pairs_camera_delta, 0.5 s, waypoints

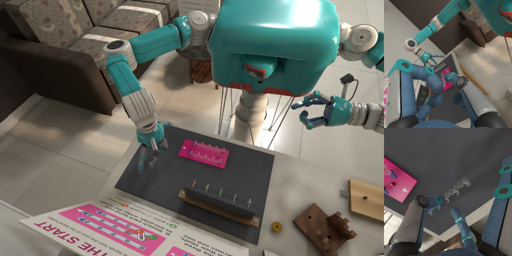R -119 67 708, 7 59 81, -91 -29 29, 17, tips 0 -15 123, 96 0 109, 0 15 123, -96 0 108. L 295 -58 604, -91 -16 39, 35 -80 49, 6, tips 0 0 123, 19 0 91, 0 -19 91, -19 0 91. Base. Camera 649, -6 -59 -80

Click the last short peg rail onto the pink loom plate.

R: position x=+3 y=+12 z=+21 rotation rx=-0.5 ry=+0.7 rz=+1.2 grip=+1 thumb thumb_x=+0 thumb_y=-1 thumb_z=+0 index index_x=+0 index_y=+0 index_z=+0 middle middle_x=+0 middle_y=+1 middle_z=+0 ring ring_x=+0 ring_y=+0 ring_z=+0 | L: position x=+0 y=+0 z=+0 grip=+1 thumb thumb_x=+0 thumb_y=+0 thumb_z=+0 index index_x=+0 index_y=+0 index_z=+0 middle middle_x=+0 middle_y=+0 middle_z=+0 ring ring_x=+0 ring_y=+0 ring_z=+0 | base forward=+0 left=+0 turn_left=+0.0
